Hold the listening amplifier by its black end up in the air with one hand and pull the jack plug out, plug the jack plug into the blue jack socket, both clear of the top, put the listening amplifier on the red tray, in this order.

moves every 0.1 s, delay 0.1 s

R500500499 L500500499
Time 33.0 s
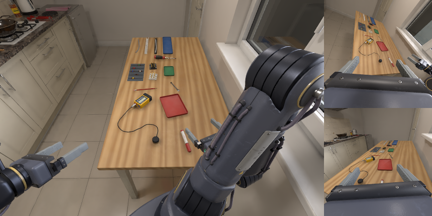C547 R540627349460521589591499541110e553538306 L434605312539540583590462476110e425534203

R500503504498499500500
R501509513495498500500
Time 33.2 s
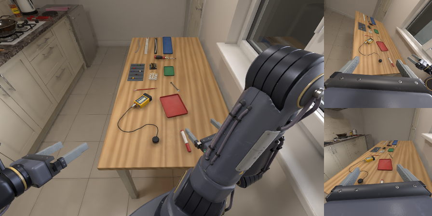C547 R540627349460522589591500541110e553538306 L434605312539540583590462476110e425534203

R501517526492497501500
R500523538489496501496
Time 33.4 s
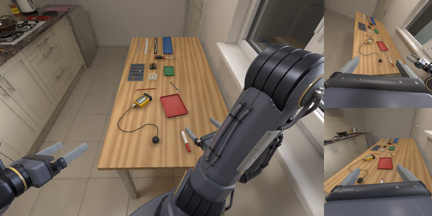C547 R540630354458526587590502543110e553538307 L434605312539540583590462476110e425534203

R498526547486496501500
R494524550486498500500
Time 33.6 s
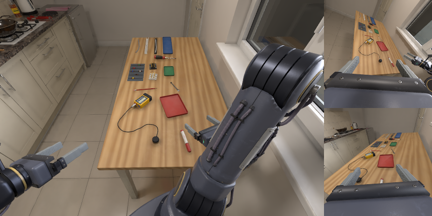C547 R539636364455534583589507546106e553539310 L434605312539540583590462476110e425534203

R491522552486501500500 L500499499
R488521552487503499497
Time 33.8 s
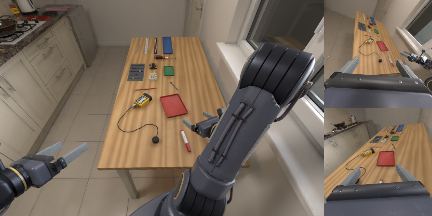C547 R537641375454542579589512545106e552541314 L434605312539540583590462476110e425534202

R485519551487504499500
R483518550487505499500
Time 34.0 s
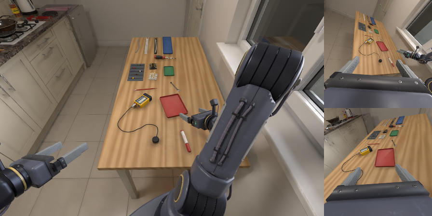C547 R534645386457549576590515542103e551542318 L434605312539540583590462476110e425534202

R480516551487507498500
R479515549488509497497
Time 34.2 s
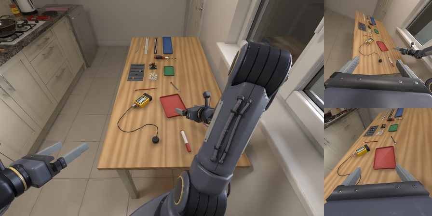C547 R530649396460556572591518536103e549544323 L434605312539540583590462476110e425534202

R476514549489510497500
R474514548490511497500
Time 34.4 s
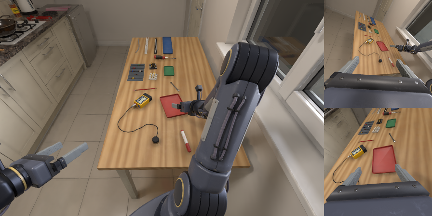C547 R525652407466563570594519529100e546547328 L434605312539540583590462476110e425534202

R471513548490513496500
R470511545490514496496
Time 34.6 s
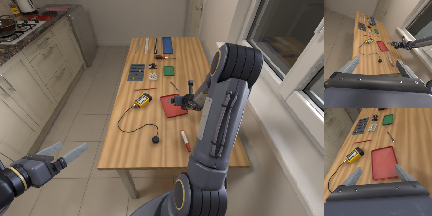C547 R519655417474569568597518519100e541550333 L434605312539540583590462476110e425534202

R467510542491516496500
R465510540492517495500
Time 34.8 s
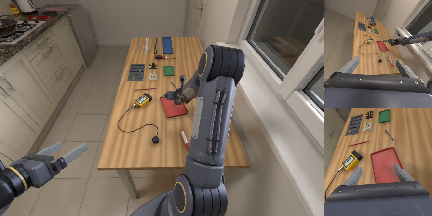C547 R513658425483574565598517507096e533553339 L434605312539540583590462476110e425534202

R462509537493518495500e437524521
R464508533495519495500e444527517
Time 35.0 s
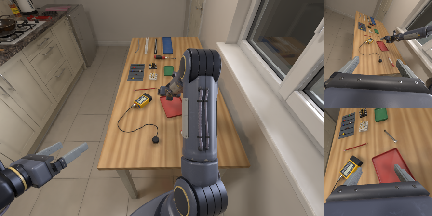C547 R505660433493578562599513494096e521558343 L434605312539540583590462477110e425534202

R463507528496520494500e447531515
R464507523497520494500e455535514
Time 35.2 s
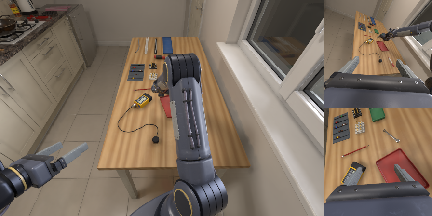C547 R498662439505580560598509480096e510564346 L434605312539540583590462476110e425534202

R464508518498520495500e457539512
R465509513500520495500e459543511
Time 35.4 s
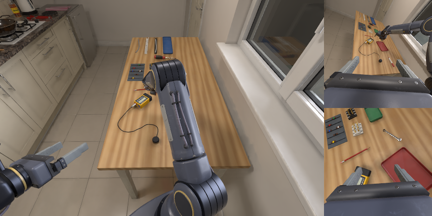C547 R490663444516581557594505466096e502572349 L434605312539540583590462476110e425534202

R464509507501519495500e464545509
R467509502501519495500
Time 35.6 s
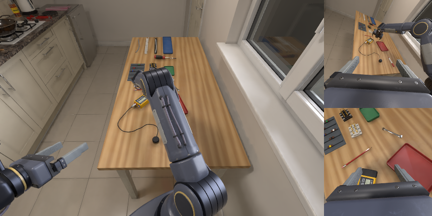C547 R482665445527580554589502453096e494581350 L434605312539540583590462476110e425534202

R473509499501516497500
R481507497502511498500
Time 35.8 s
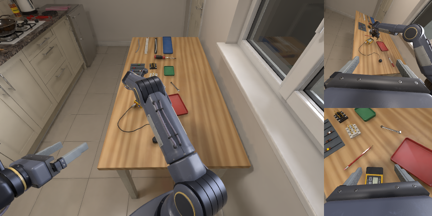C547 R476667445535579550582500443096e489590351 L434605312539540583590462476110e425534201

R490504497502507499500
R495501497
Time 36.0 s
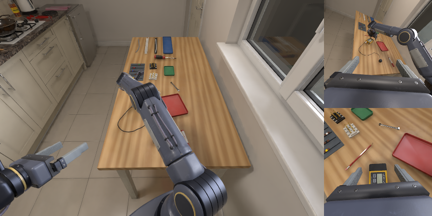C547 R474669445539578549579500438096e486594351 L434605312539540583590462476110e425534201

R498500498500501500500
R500499499
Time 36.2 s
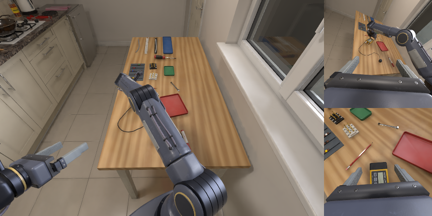C547 R473669444539578549578500438096e485595351 L434605312539540583590462476110e425534202

hold
hold
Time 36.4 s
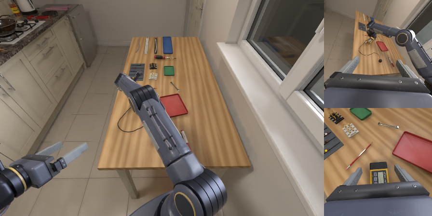C547 R473669445539578549578500438096e486595351 L434605312539540583590462476110e425534202

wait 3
R501498498
hold
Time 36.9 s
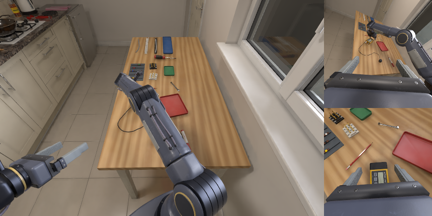C547 R473669444539578549578500438096e486595351 L434605312539540583590462476110e425534202

hold
hold
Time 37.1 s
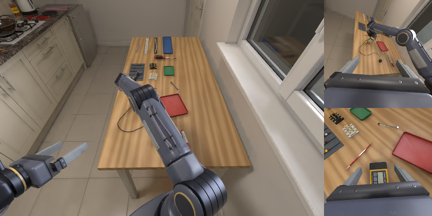C547 R473668444539578549578500438096e486595351 L434605312539540583590462476110e425534202

R504507503500500500495
R507515506500501500488
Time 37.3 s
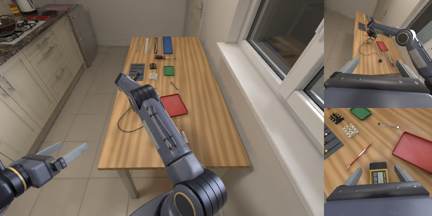C547 R474669445539578549578500438096e486596352 L434605312539540583590462476110e425534202

R510524510
R510528511501500500485
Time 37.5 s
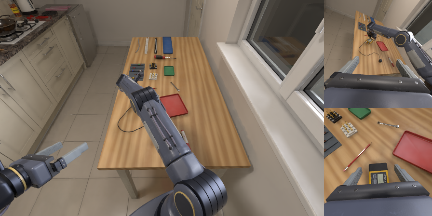C547 R475674447540578549578500437088e487601353 L434605312539540583590462476110e425534202

R509525509
R505517505
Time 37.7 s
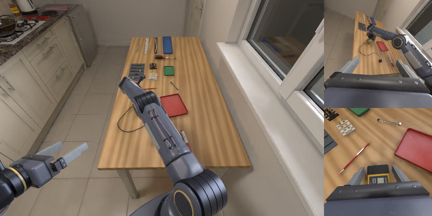C547 R477680449540578549578500437081e488607354 L434605312539540583590462476110e425534201

R502507501500500500500
R501502499
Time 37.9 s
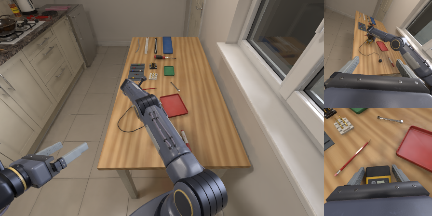C547 R478682450540578549578500437081e488610355 L434605312539540583590462476110e425534201

hold
R501499499500500500460
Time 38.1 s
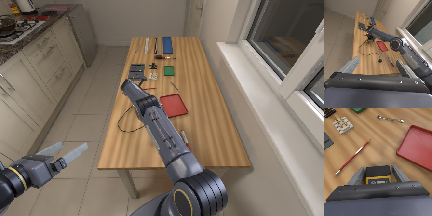C547 R478682450540578549578500437081e488611355 L434605312539540583590462476110e425534202

R500499499500500500460
R500499499500500500460
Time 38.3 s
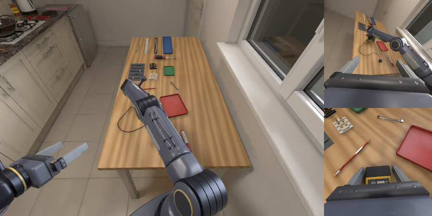C547 R478682450540578549578500437080e488611355 L434605312539540583590462476110e425534202

hold
R501499499500500500460
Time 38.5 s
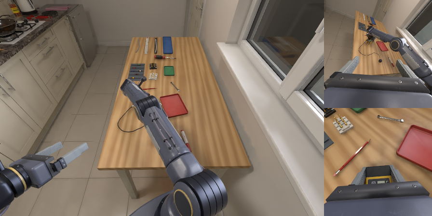C547 R477682450540578549578500437065e488611355 L434605312539540583590462476110e425534202

R501499499500500500490
R501499499500500500490
R501499498501500500490
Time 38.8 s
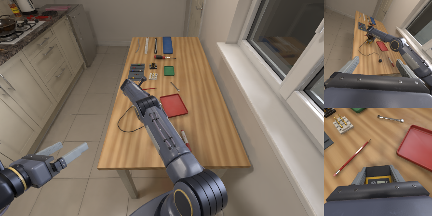C547 R478682450540578549578500437065e488611355 L434605312539540583590462476110e425534202

hold
hold
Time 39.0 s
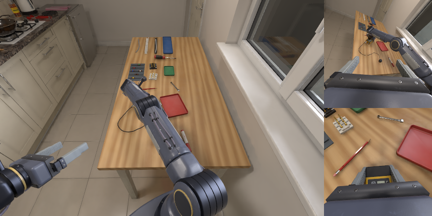C547 R478682450540578549578500437065e488610355 L434605312539540583590462476110e425534202

R500499499500500500500
hold
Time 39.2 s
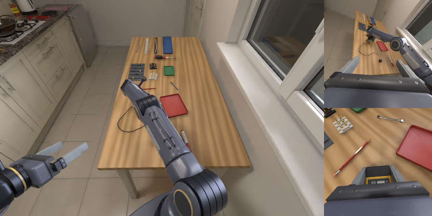C547 R478682450540578549578500437065e488611355 L434605312539540583590462476110e425534202

hold
R501499499
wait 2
R501490499 L503502506499502502496
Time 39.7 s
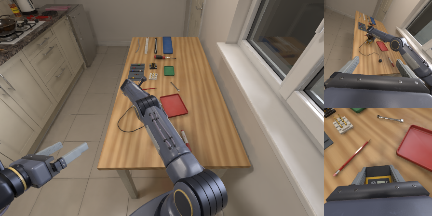C547 R478682450540578549578500437065e488611355 L434605312539540583590462476110e425534202

R501480498500500501500 L507504514498504504485
R501465494499500503500 L512507526498507508500
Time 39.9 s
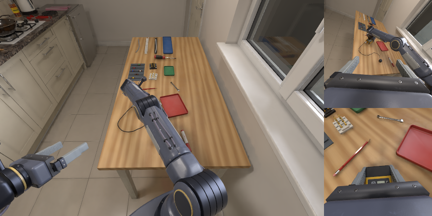C547 R478680450540578549578500437065e488607355 L435605314540541582590463475110e424534205

R502458487497500506500 L516509534497509511473
R503463477495500511500 L519512539497510513500
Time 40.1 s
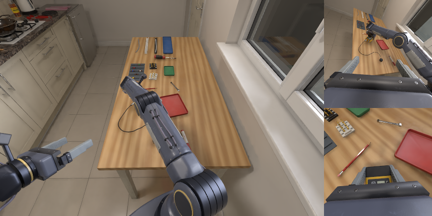C547 R478673448538579548578501437065e490596354 L437607320541545579590469471099e422534213

R505477469493500515500 L521512542497510513480
R505489465492499518500e537450494 L523511543498510513500
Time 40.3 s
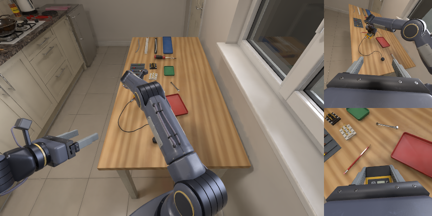C547 R479667443531584545578505437065e495583352 L441610328543551575591476465077e420535223

R505495464492499518500e544461497 L524510543499509514488
R505498464492500518500e545469497 L524510542499509514500
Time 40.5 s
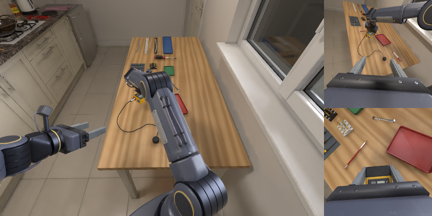C547 R480665436519589541577512437065e504574351 L446612338543556571590484458066e422536233

R504498464492500518500e545476497 L525509542499509514489
R504497464492499518500e547481496 L525509543500508515500
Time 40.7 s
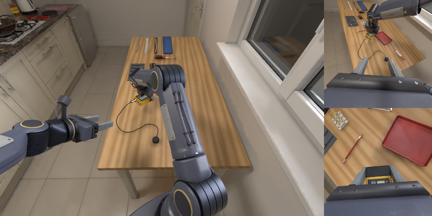C547 R481665429508593536575518437065e513569350 L450615347541561567588492453053e426537243

R505498464492499518500e551487497 L526510542501508515492
R505497465492499518500e552493497 L525511541501508515500
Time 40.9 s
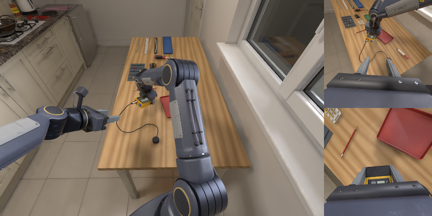C547 R482665422497595531573524436065e523565349 L456617356539566565585501448042e432539251

R504496467492499517500e551498497 L524513542500507516500
R503497474494500513500e540502498 L522517540500506516500
